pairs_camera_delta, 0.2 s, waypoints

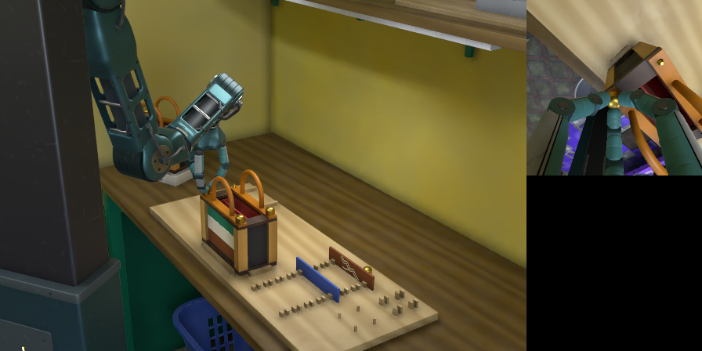R -132 19 1592, 1 92 39, 74 25 -62, 13, tips 0 -15 153, 13 7 152, -14 8 153. Base. Camera 813, -1 -92 -39

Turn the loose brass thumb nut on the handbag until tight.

position x=+0 y=+4 z=+0 rotation rx=+0.2 ry=+27.6 rz=+11.8 grip=-1 thumb thumb_x=+0 thumb_y=+0 thumb_z=+0 index index_x=+0 index_y=+0 index_z=+0 middle middle_x=+0 middle_y=+0 middle_z=-1 | base forward=+0 left=+0 turn_left=+0.0
